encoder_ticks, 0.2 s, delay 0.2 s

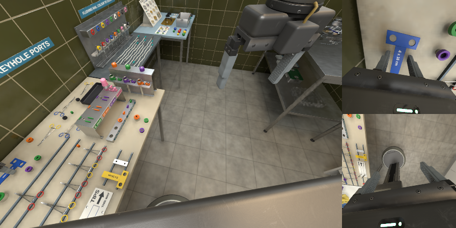R joints 145 35 -89 129 -83 55 -172, 328 -205 523, 0 0 -100, 0 -100 0, 110. L joints 69 57 -126 30 -46 36 -123, 419 752 16, 0 0 -100, -42 -91 0, 47. Torso joints 830. Base. Camera 125 -10 699, 61 -9 -79, -14 -99 0
3695,2441,1031,3519,1098,2671,96,110,2838,2696,615,2388,1523,2457,644,47,830,0,0,2048

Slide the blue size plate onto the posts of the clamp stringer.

3695,2441,1031,3518,1098,2671,96,110,2826,2689,612,2373,1534,2468,649,22,830,0,0,2048
